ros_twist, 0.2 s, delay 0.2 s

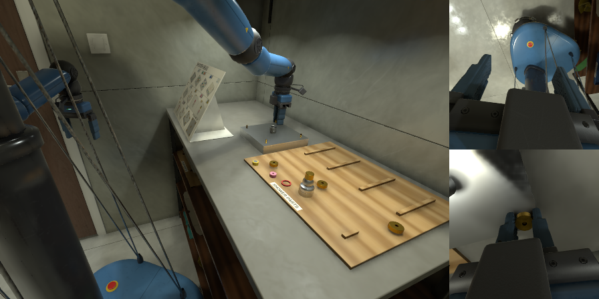R 662 -409 49, 0 0 -100, 84 54 0, 26. L 243 260 46, 0 0 -100, 25 -97 0, 94. Base. Camera -293 -485 377, 84 29 -46, 33 -94 1

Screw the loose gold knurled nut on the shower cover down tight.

right_twist: {linear: {x: -0.001, y: -0.003, z: 0.001}, angular: {x: 0.00, y: 0.00, z: -2.07}}
right_gripper: {position: 0.000}
left_twist: {linear: {x: 0.000, y: 0.000, z: 0.000}, angular: {x: 0.00, y: 0.00, z: 0.00}}
left_gripper: {position: 0.094}
cmd_vel: {linear: {x: 0.000, y: 0.000}, angular: {z: 0.00}}
